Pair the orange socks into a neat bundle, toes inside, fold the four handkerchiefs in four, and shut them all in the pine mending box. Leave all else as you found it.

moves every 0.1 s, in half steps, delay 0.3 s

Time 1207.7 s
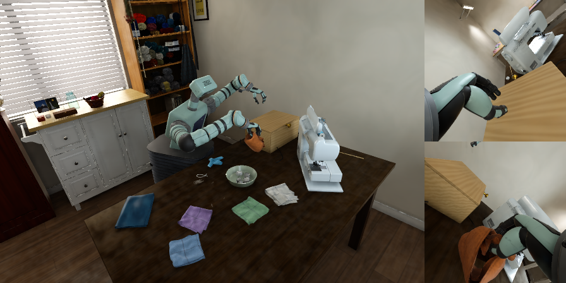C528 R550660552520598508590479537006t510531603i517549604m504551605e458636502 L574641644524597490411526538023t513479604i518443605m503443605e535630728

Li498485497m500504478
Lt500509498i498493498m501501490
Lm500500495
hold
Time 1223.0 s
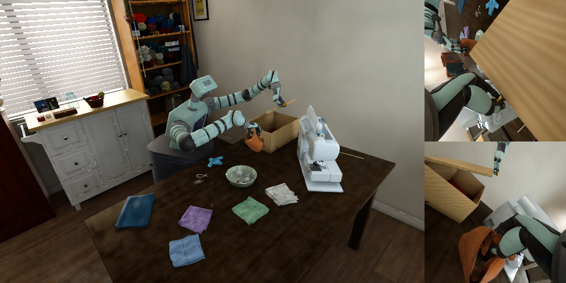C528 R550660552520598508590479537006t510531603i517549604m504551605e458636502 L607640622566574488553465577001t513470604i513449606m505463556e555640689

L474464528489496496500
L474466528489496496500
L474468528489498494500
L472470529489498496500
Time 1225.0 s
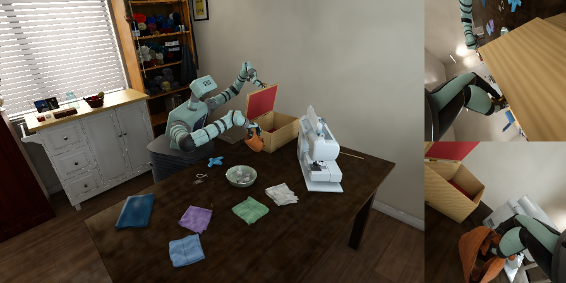C528 R550660552520598508590479537006t510531603i517549604m504551605e458636502 L580616654580550467541495591001t513470604i513450606m505462553e534642733

hold
hold
hold
L495496503
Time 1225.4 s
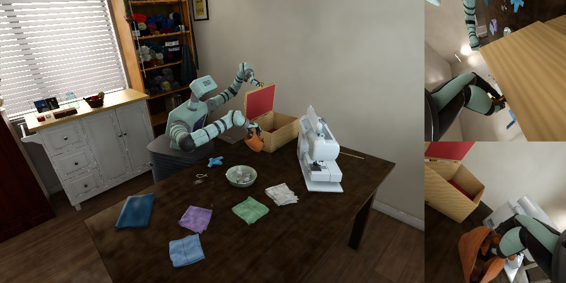C528 R550660552520598508590479537006t510531603i517549604m504551605e459636502 L577615658580547464541499591001t513470604i514450606m505462553e530645737

L491496506498500498500
L488498508
L488498510498500500500
L488498508496500499500
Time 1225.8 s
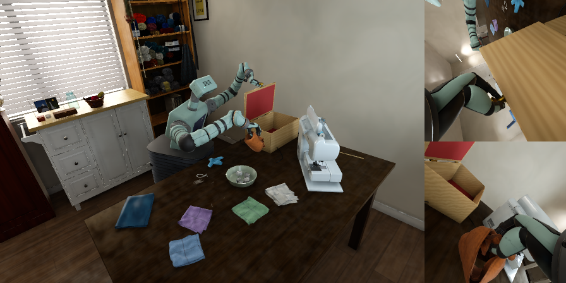C528 R550660552520598508590479537006t510531603i517549604m504551605e459636502 L576615658580548464541499591001t513469604i513450606m505462553e530645737

L490498508
L490498508498500500500
L490498508498500500500
L490498508498500500500
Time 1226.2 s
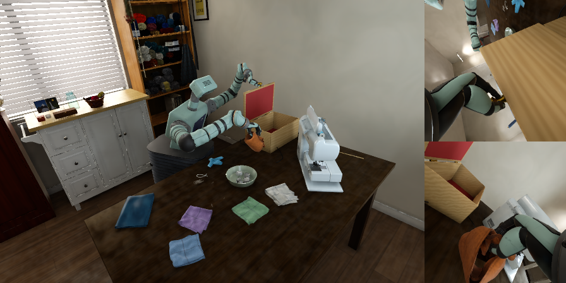C528 R550660552520598508590479537006t510531603i517549604m504551605e459636502 L575615660581545463541501591001t513470604i514450605m505462553e530649738

L488498508496500499500
L488498508
L490498508498500498500
L490498508498500498500
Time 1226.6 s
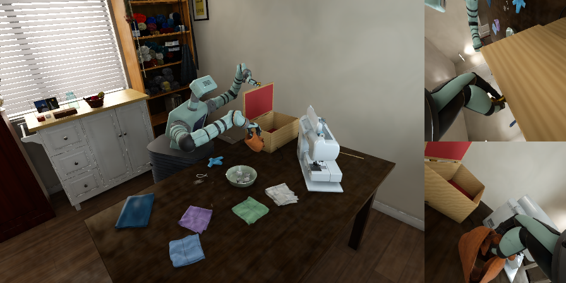C528 R550660552520598508590479537006t510531603i517549604m504551605e459636502 L573615662581544462541502591001t513470604i514450605m505462553e530651738

L488498508498500500500
L488498510496500499500
L490500510
L490500508498500500500
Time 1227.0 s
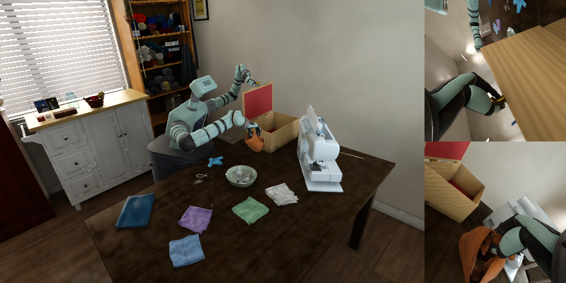C528 R550660552520598508590479537006t510531603i517549604m504551605e459636502 L572615664582543461541504591001t513470604i514450605m505462553e530655738

L490498508498500500500
L490500508498502500500
L491500506498502500500
L493498505498500498500
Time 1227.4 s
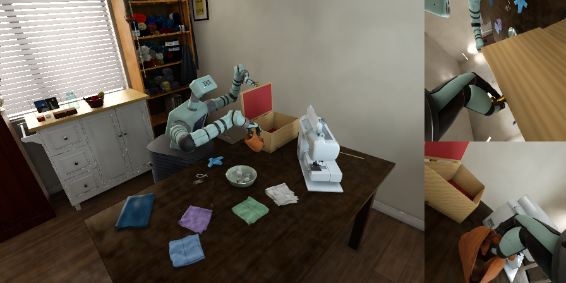C528 R550660552520598508590479537006t510531603i517549604m504551605e459636502 L570616666582541460541506591001t513470604i514450605m505462553e530658739

L498496498502500500500
L501496496
L498496498500500500500
hold
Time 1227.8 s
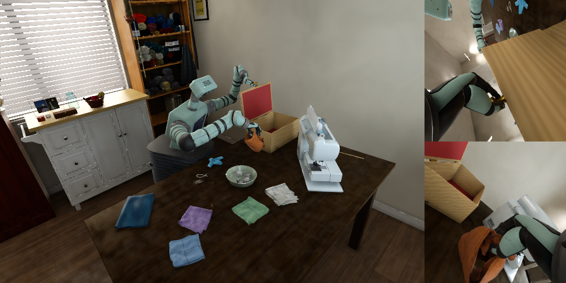C528 R550660552520598508590479537006t510531603i517549604m504551605e459636502 L569616668582540459542507591001t513470604i513450605m505462553e529660739

hold
Lt502489497
hold
L496498501
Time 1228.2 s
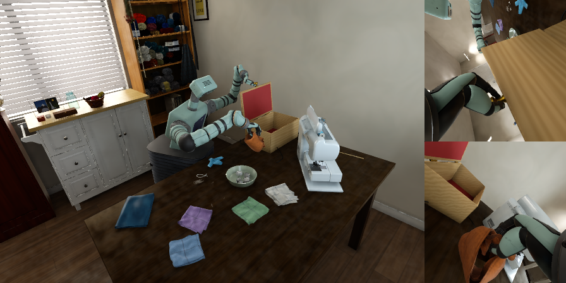C528 R550660552520598508590479537006t510531603i517549604m504551605e459636502 L569616667582540459542507591001t513470604i513450605m505462553e529659739

L491500506498500498500
L486500509496500497500
L486502509496500499500
L488502508496500499500
L488500508496500499500
L488500508496502499500t503488496i501510497
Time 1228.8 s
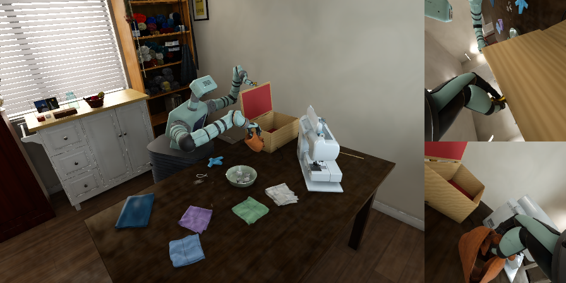C528 R550660552520598508590479537006t510531603i517549604m504551605e459636502 L567616669582539459542508590001t513470605i514450605m505462553e529662739

L490500508
L495500507498500500500t499499500i500504499
Lt499500500m500501501
Lt498504502i499497501m500501509
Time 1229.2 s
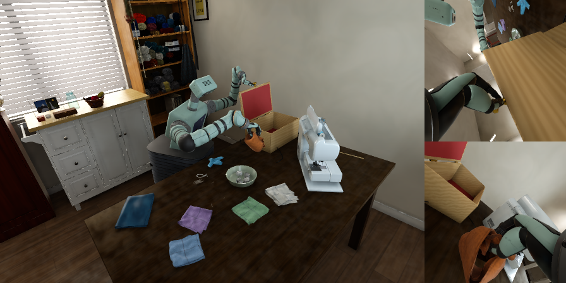C528 R550660552520598508590479537006t510531603i517549604m504551605e459636502 L565617670582537457543511590000t514463603i514454604m505462553e529665739

Lt499500502i500498501m500501509
Lt499499501
Lt500498499i501504499
Lt501493497i502510497m500500499
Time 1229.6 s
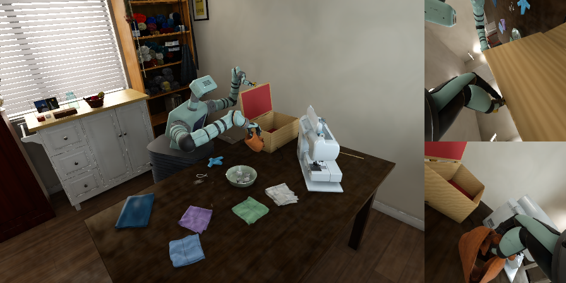C528 R550660552520598508590479537006t510531603i517549604m504551605e459636502 L565617671582536457542511590000t513465604i513453605m505464558e528666739

R498494502 L496496501m500500498
R496488509500498500500 L491494504t500502500i500501499m500500499
R497480518500496502500 L487492506t500515501i499488500m500500501
R496476522500496502500 L484492507t500521500i498482500m500500502
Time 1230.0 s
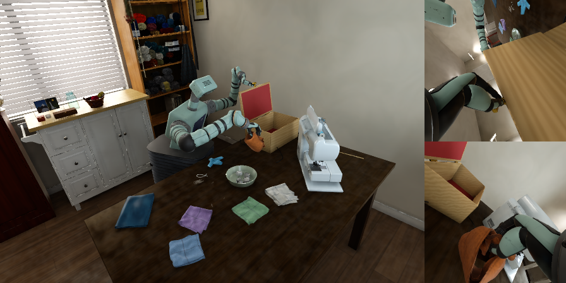C528 R550660552520598508590479537006t510531603i517549604m504551605e459636502 L565617671582536457542511590000t513463604i514454605m505463561e528666739

R496474522498496502500 L482490509t500518500
R497472524500496502500 L480490508i499491500
R497470526500496502500 L478490508
R495470527500494502500 L478488508
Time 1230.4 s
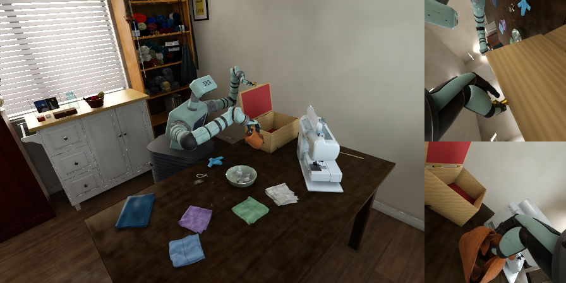C528 R550656556518598508589480540006t510531603i517549604m504551605e461634503 L563616673582536457542511590012t513478604i513442605m505463562e528666739

R497470528500494502500 L478488510
R497468528500496502500 L478488510
R495468527500496502500 L478488510
R495470527498494502500 L480488510
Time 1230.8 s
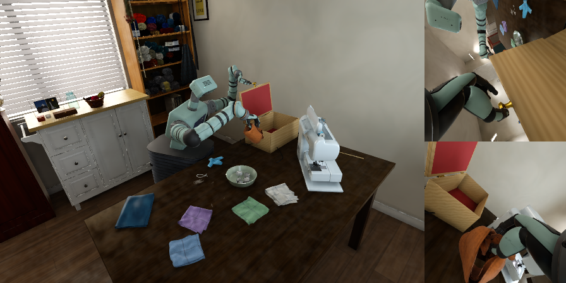C528 R550650562516598508588482544006t510531603i517549604m504551605e464632506 L558614675582536457542511590022t513485604i513437605m505463562e526665741

R497470526498494502500 L480490508
R497472524500496502500 L482490507
R496474522500496502500 L482490507
R497476518500496502500 L482490507
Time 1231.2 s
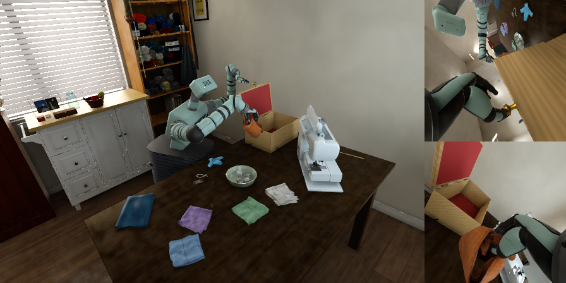C528 R549644568514599507587484547006t510531603i517549604m504551605e469628509 L554613677582536457542511590022t513485604i513437605m505463562e525663742

R495482517 L485492505
R497488507500498500500
L496496499
hold
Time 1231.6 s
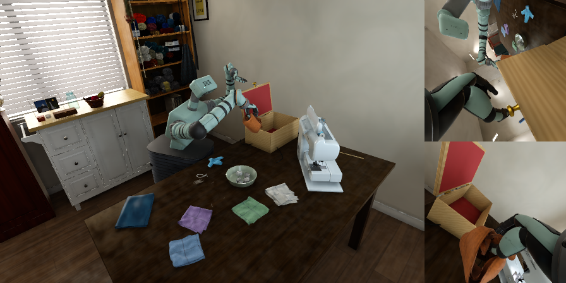C528 R549639573512599507585486550006t510531603i517549604m504551605e472625512 L551611679582536457542511590022t513485604i513437605m505463562e524662743

R496498499
hold
hold
L496496499
R496496497
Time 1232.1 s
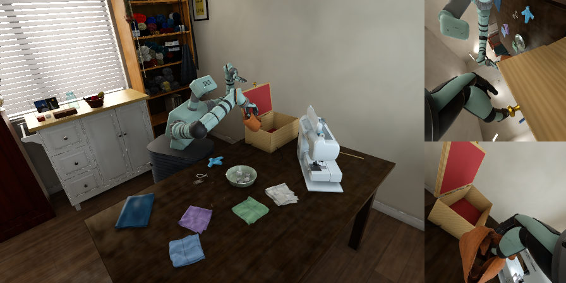C528 R549639574512599507585486551006t510531603i517549604m504551605e473624513 L551611679582537457542511590022t513485604i513437605m505463562e524662743

hold
R496498499
hold
hold
hold
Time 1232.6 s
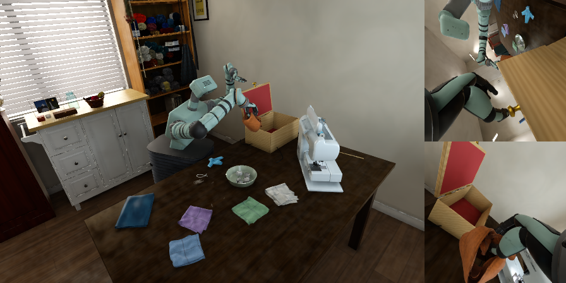C528 R549638573512599507585486551006t510531603i517549604m504551605e473624512 L551611679582536457542511590022t513485604i513437605m505463562e524662743

B502503500
B510511500
B518522500
L509504504 B523528499
B521525499
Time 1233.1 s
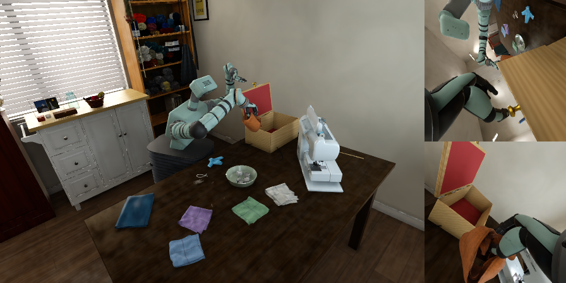C528 R549639574512599507585486551006t510531603i517549604m504551605e473624513 L551611679582536457542511590022t513485604i513437605m505463562e524662743

B513516500
hold
hold
hold
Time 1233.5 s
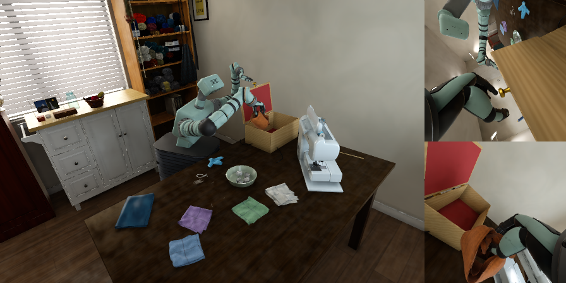C528 R563640580511599507585487550006t510531603i517549604m504551605e485625519 L565612686582537456542512590022t513485604i513437605m505463562e537662749

hold
hold
hold
R494494499
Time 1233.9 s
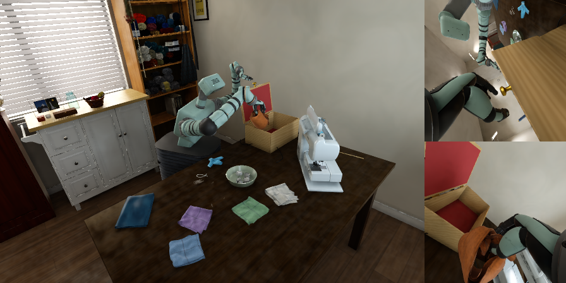C528 R561638580513599508585485550006t510531603i517549604m504551605e486624519 L563610685583536457543511590022t513485604i513437605m505463562e538662750

hold
hold
hold
hold
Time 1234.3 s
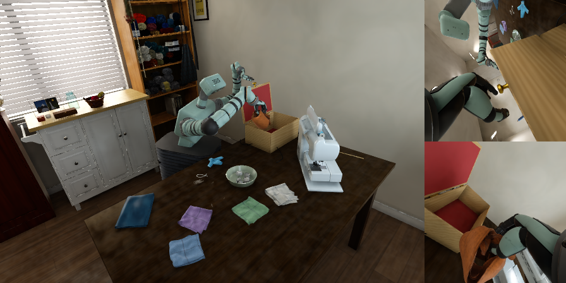C528 R563639581512599507585486550006t510531603i517549604m504551605e486624520 L565611686582537456542511590022t513485604i513437605m505463562e538662750

hold
hold
hold
hold
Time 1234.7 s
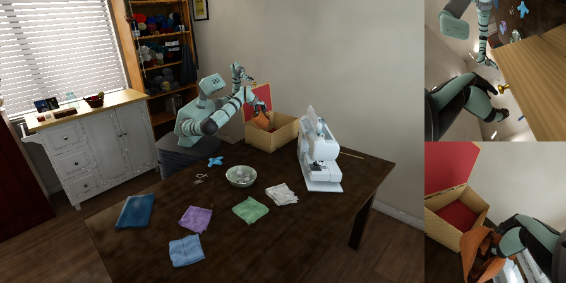C528 R563639581512599507585486550006t510531603i517549604m504551605e486624520 L565611686582537457542511590022t513485604i513437605m505463562e538662750

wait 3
R502494519 L496496499
R509494538500498500500
R514494545
R517492548500498500500
R519494550500498500500
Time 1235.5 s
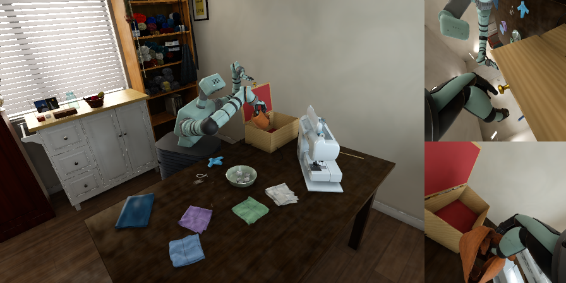C528 R563638582512599507585486550006t510531603i517549604m504551605e488624521 L564611686582536457542511590022t513485604i513437605m505463562e538662750

R520496555500498500500
R522496555500496500500
R524494556
R526496556500498500500
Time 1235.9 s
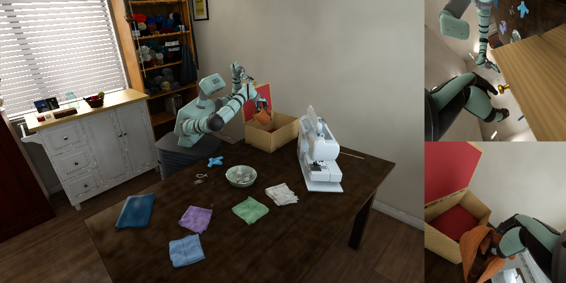C528 R568638593511599507584487552006t510531603i517549604m504551605e495622527 L565611686582537457542511590022t513485604i513437605m505463562e538662750

R530498557498496500500
R534498557
R538500558500498498500
R541506561500498498500
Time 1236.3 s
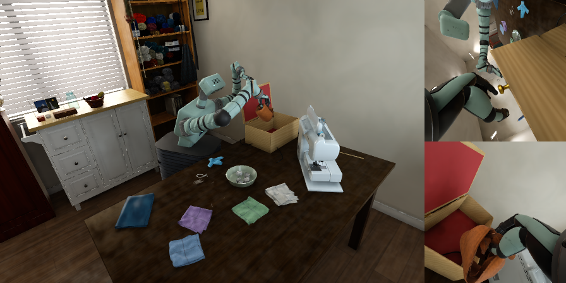C528 R574637606509599507583488554006t510531603i517549604m504551605e504620538 L565611686582537457542511590022t513485604i513437605m505463562e538662750

R545510562500496500500
R547512560
R546516558500498498500
R542520555500498498500
